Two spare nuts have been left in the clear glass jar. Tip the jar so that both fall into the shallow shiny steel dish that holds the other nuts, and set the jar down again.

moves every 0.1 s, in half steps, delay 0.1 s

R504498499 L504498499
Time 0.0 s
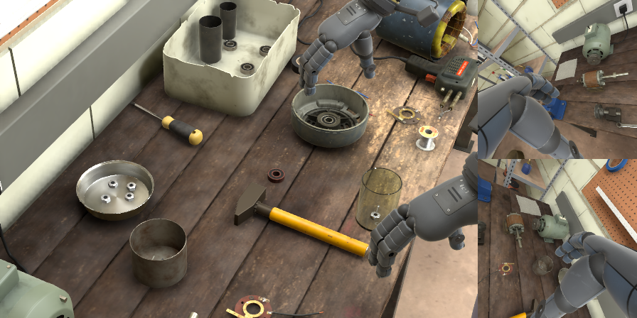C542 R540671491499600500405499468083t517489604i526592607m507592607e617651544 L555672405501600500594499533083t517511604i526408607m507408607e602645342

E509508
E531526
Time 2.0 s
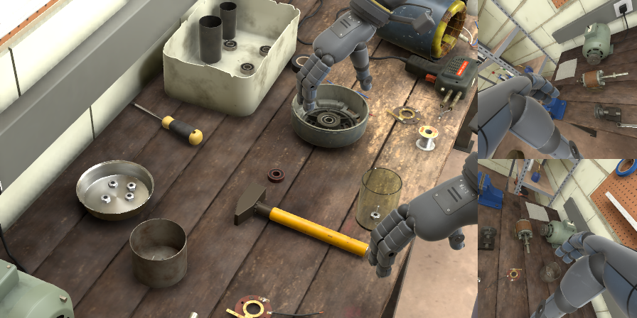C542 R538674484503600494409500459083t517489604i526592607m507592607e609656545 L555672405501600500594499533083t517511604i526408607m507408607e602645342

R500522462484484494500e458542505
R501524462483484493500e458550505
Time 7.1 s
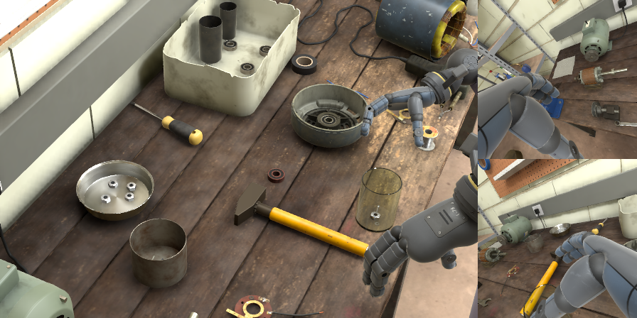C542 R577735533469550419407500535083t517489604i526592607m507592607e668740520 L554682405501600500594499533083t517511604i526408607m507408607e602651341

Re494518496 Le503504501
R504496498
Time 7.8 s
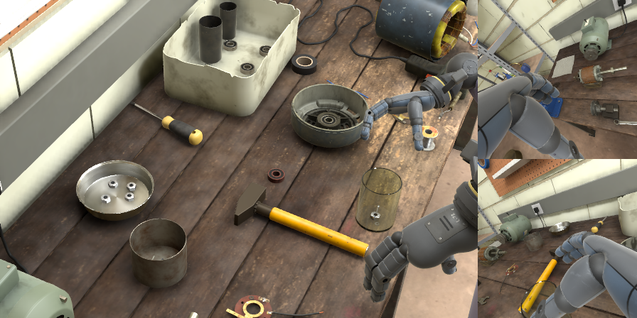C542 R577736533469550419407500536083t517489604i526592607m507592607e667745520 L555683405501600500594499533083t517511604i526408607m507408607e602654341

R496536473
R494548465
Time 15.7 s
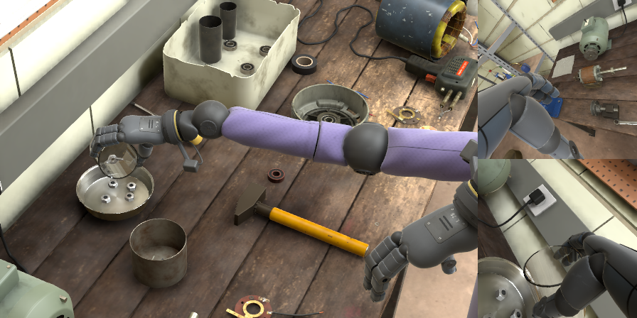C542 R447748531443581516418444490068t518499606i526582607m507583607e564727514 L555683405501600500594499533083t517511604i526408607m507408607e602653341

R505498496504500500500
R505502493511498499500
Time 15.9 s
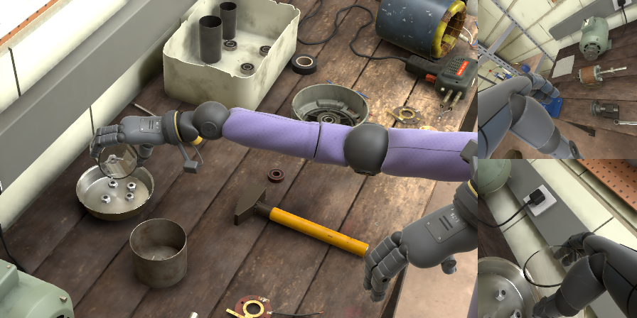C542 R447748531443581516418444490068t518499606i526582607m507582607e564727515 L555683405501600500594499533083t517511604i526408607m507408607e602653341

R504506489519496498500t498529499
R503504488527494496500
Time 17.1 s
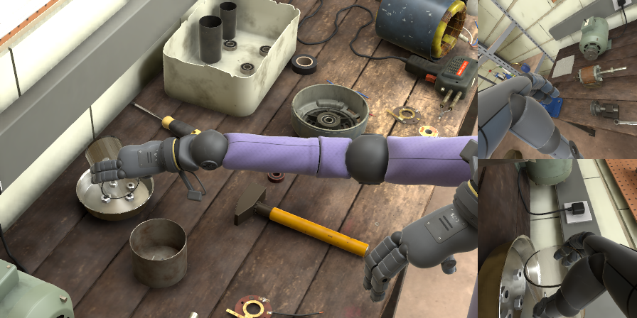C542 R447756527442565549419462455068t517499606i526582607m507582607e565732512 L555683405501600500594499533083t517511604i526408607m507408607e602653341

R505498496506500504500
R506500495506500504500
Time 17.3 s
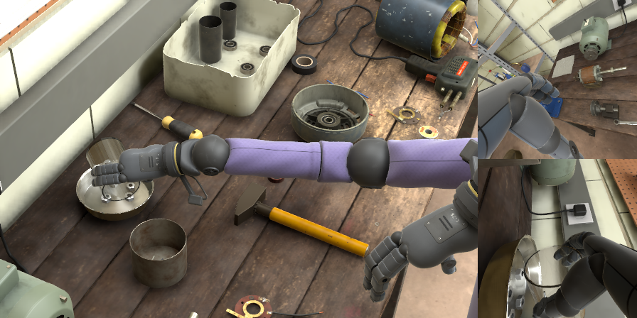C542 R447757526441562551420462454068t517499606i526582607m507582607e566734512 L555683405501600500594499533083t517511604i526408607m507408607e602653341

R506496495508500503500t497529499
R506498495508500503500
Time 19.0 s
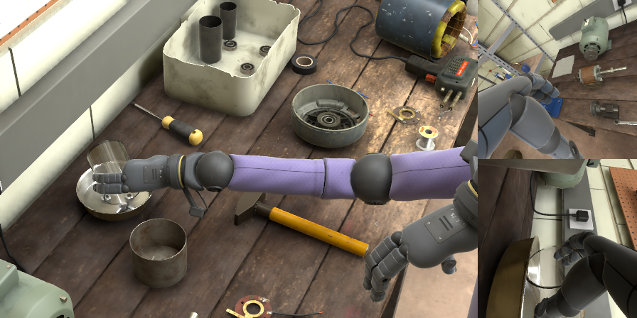C542 R448758525438551559422464449067t516499606i526582607m507582607e567740508 L555683405501600500594499533083t517511604i526408607m507408607e602653341

R508496494507502505500
R508496494509502505500
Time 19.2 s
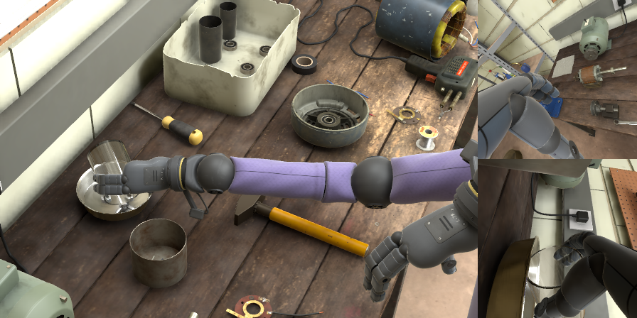C542 R449758524437548561422464449067t516499606i526582607m507582607e568742507 L555683405501600500594499533083t517511604i526408607m507408607e602653341

R506496495509502505500
R506496495509502505500
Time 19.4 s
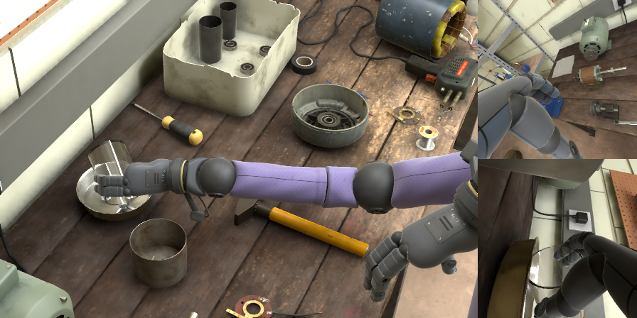C542 R449758524437546563422464448067t516499606i526582607m507582607e569744505 L555683405501600500594499533083t517511604i526408607m507408607e602653341

R506496495509502505500
R505496496509500505500
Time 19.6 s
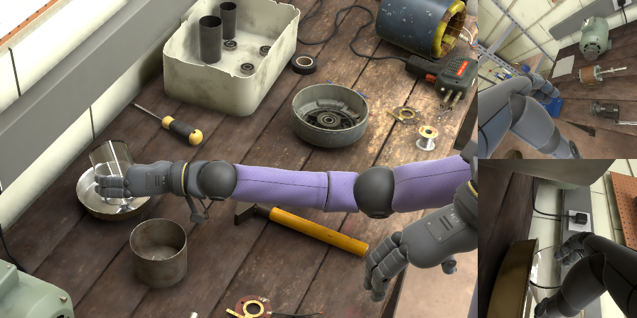C542 R449758523437543565422465448067t516499606i526582607m507582607e569745504 L555683405501600500594499533083t517511604i526408607m507408607e602653341

R503496496508500503500
R504496498505500502500
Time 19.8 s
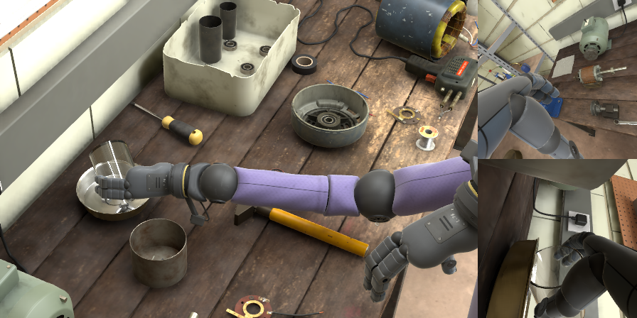C542 R449758523436540566423465447067t516499606i526582607m507582607e569746503 L555683405501600500594499533083t517511604i526408607m507408607e602653341

Rt501536497
hold
hold
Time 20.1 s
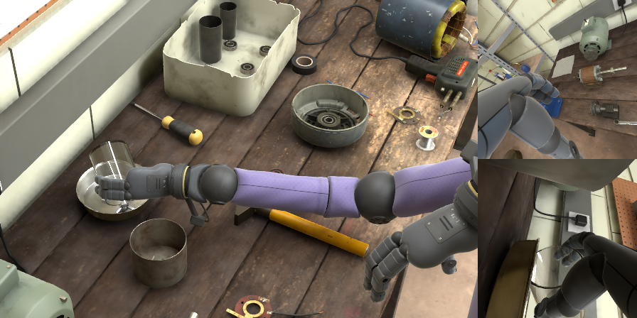C542 R449758523436540566423465446067t516499606i526582607m507582607e569746503 L555683405501600500594499533083t517511604i526408607m507408607e602653341

R503490501497502499500
R504484503492502497500
R505470506484504494500
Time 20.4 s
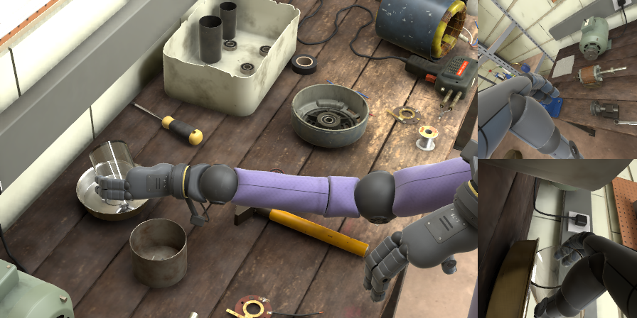C542 R449758523437542566422465448067t517499606i526582607m507582607e569745504 L555683405501600500594499533083t517511604i526408607m507408607e602653341

R510458506476504492500
R518454505470506488500 L505496497
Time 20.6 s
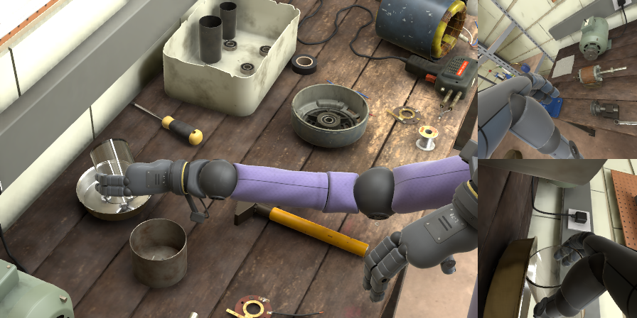C542 R449756524439546564421464450067t517499606i526582607m507582607e569744505 L554684405501600500594499533083t517511604i526408607m507408607e602653341

R528456502467506487500
R536458500467506487500
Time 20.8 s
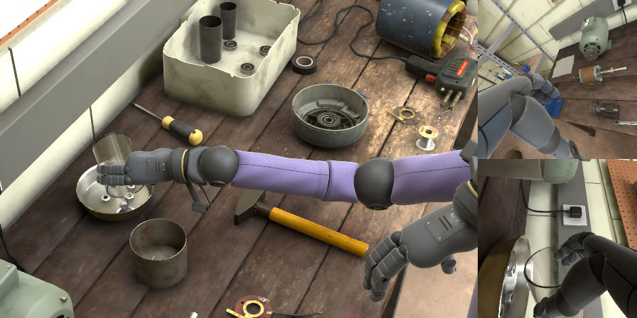C542 R451752524443556560418463456067t517499606i526582607m507582607e569742509 L555683405501600500594499533083t517511604i526408607m507408607e602653341

R542460500467506487500
R550464498465506488500
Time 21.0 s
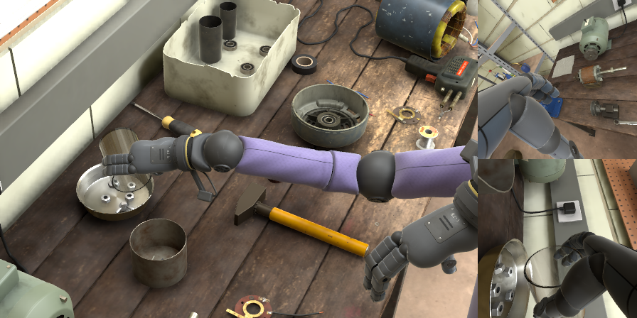C542 R454749524447566553415462463067t517499606i526582607m507582607e570740512 L555683405501600500594499533083t517511604i526408607m507408607e602653341

R558466496465506488500
R564470495468506489500
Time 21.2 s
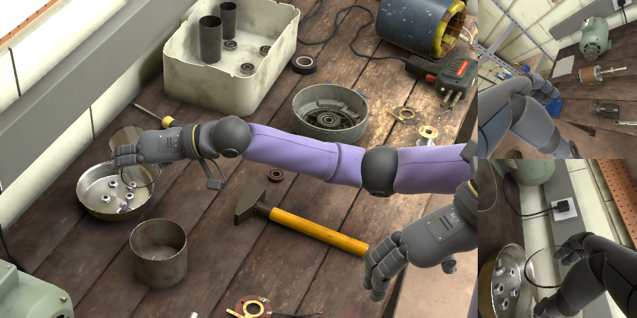C542 R461745524452577543412461472067t517499606i526582607m507582607e574741516 L555683405501600500594499533083t517511604i526408607m507408607e602653341

R571472495466506490500e530506530
R575476495466508490500e535508527
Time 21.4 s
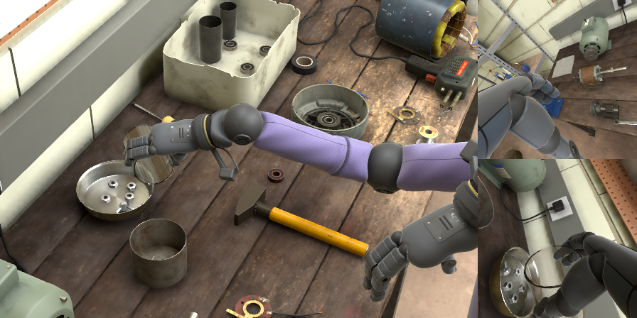C542 R466743523455582536411462477067t517499606i526582607m507582607e575741518 L555683405501600500594499533083t517511604i526408607m507408607e602653341

R581478494466508490500
R585480492464506491500
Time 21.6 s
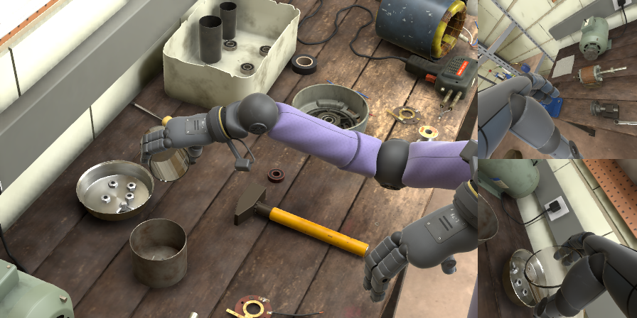C542 R474741522460588526409463484067t517499606i526582607m507582607e580742521 L555683405501600500594499533083t517511604i526408607m507408607e602653341

R590484492464506491500
R593488495464508491500
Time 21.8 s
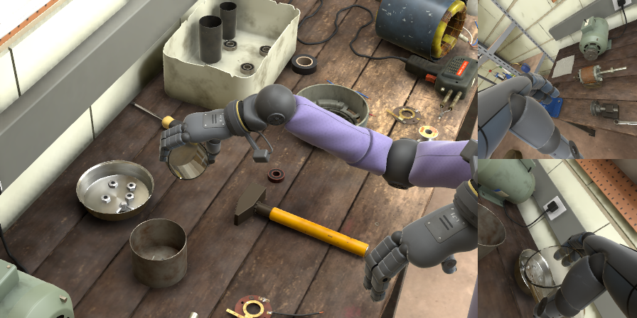C542 R483739521463592515407464491067t517499606i526582607m507582607e584744523 L555683405501600500594499533083t517511604i526408607m507408607e602653341

R596490496464508491500
R598494497464506491500
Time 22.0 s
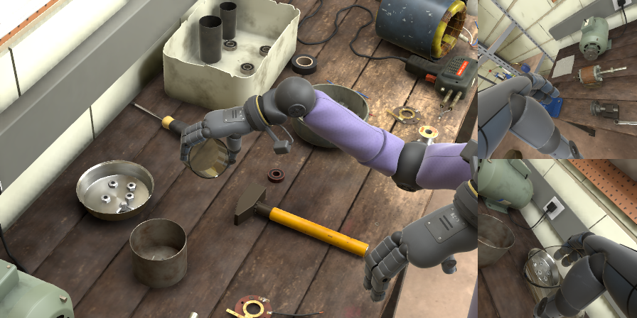C542 R493738520466594503406466498067t517499606i526582607m507582607e590747524 L555683405501600500594499533083t517511604i526408607m507408607e602653341

R598496497464506491500
R600500496463508492500
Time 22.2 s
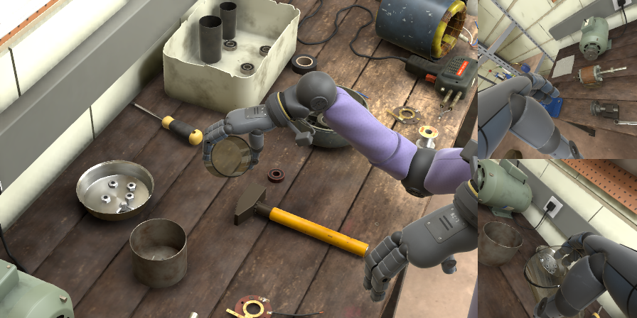C542 R503738520469595491405470504067t517499606i526582607m507582607e595751524 L555683405501600500594499533083t517511604i526408607m507408607e602653341

R601502498463508493500
R599506498463506493500e547542468
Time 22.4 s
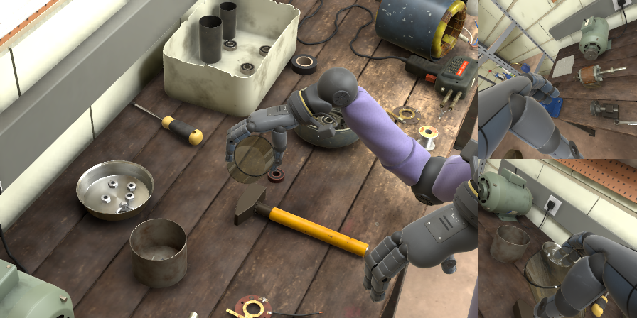C542 R514738519472594479404474511067t516499606i526582607m507582607e601755522 L555683405501600500594499533083t517511604i526408607m507408607e602653341

R600508500463506493500e547540464
R596510500463506493500
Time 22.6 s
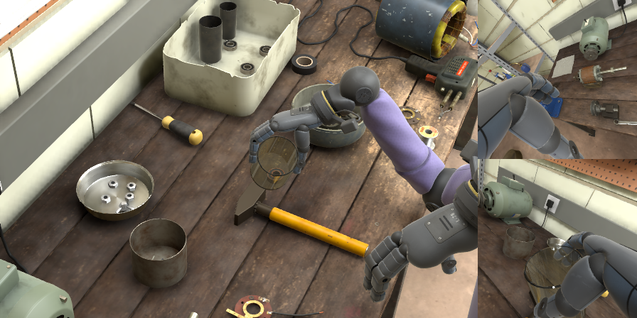C542 R524739518473591467404478516067t516499606i526582607m507582607e607760519 L555683405501600500594499533083t517511604i526408607m507408607e602653341

R594514501463506493500e565528473
R598518501463508493500e581524474
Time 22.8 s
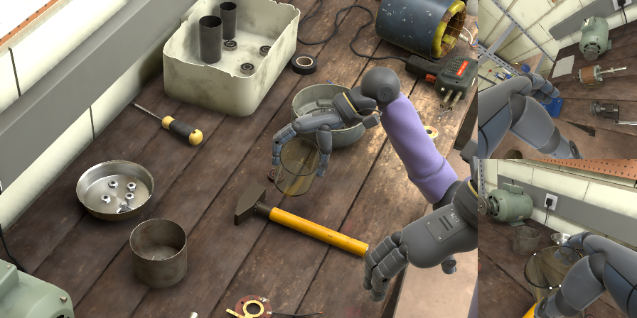C542 R535740518474586456404482521067t516499606i526582607m507582607e612764515 L555683405501600500594499533083t517511604i526408607m507408607e602653341

R603522501464508495500e598518472
R604526503468508498500e603514465
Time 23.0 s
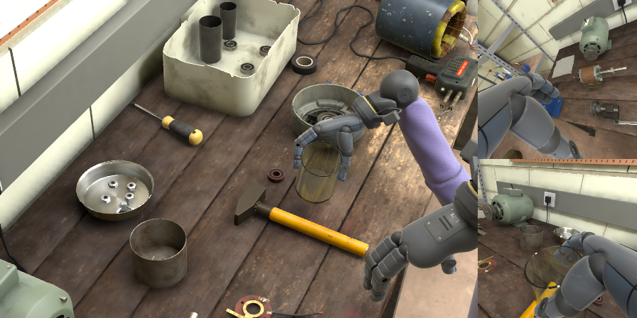C542 R545742518475580445404488526067t516499606i526582607m507582607e621766512 L555683405501600500594499533083t517511604i526408607m507408607e602653341

R603532506474510497500e609506458
R592540506483508497500e602498453
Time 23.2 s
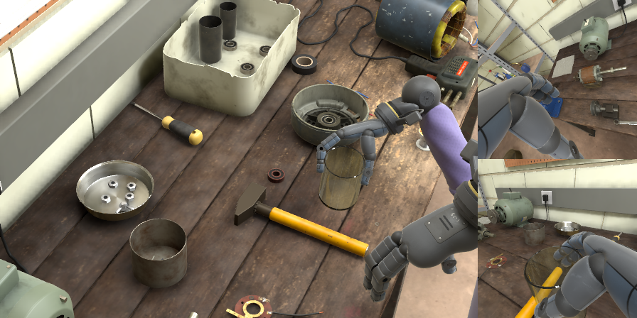C542 R559746518473571435405493531067t516499606i526582607m507582607e638768505 L555683405501600500594499533083t517511604i526408607m507408607e602653341

R580548508490508498500e582498445
R549544505t503536497
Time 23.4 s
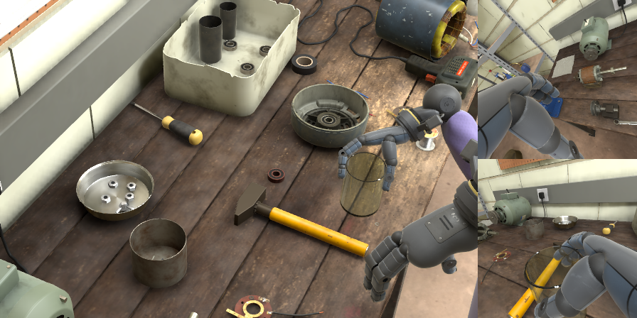C542 R566750518472568433406495534067t516499606i526582607m507582607e644768502 L555683405501600500594499533083t517511604i526408607m507408607e602653341

R521536501
R504520500
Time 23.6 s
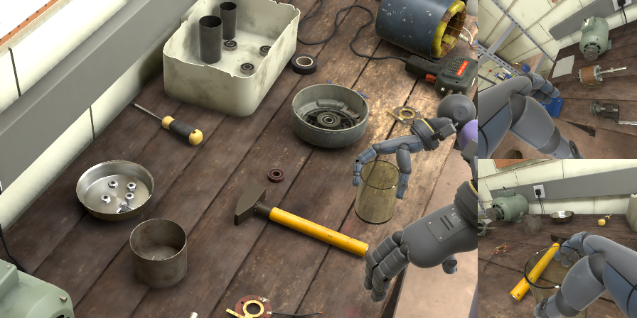C542 R572756519471567432407496536067t516499606i526582607m507582607e650768496 L555683405501600500594499533083t517511604i526408607m507408607e602653341

R503508501
hold
